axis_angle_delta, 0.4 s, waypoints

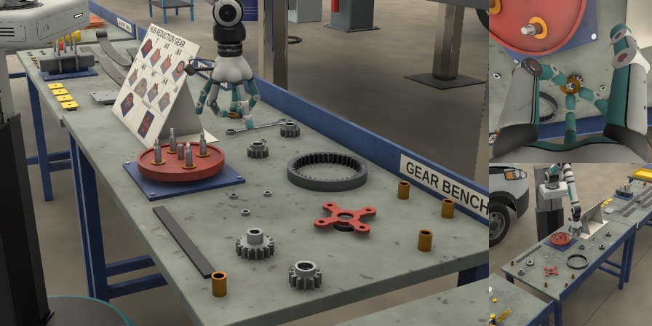R 571 60 119, 0 0 -100, 59 80 0, 27, tips 0 -23 133, 89 -29 145, 13 17 133, -12 17 133, -95 -31 143. Base. Camera 855 -1417 584, -16 92 -37, 99 16 -2

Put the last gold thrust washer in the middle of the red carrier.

position: -10.5 -11.3 -0.3; rotation: 0.06 -0.11 -0.99 1.4; gripper: 1.3; thumb: 0.0 0.6 -0.4; index: 0.0 0.0 0.0; middle: -0.4 -0.5 -0.4; ring: 0.3 -0.4 -0.3; little: -0.5 -0.2 -0.4
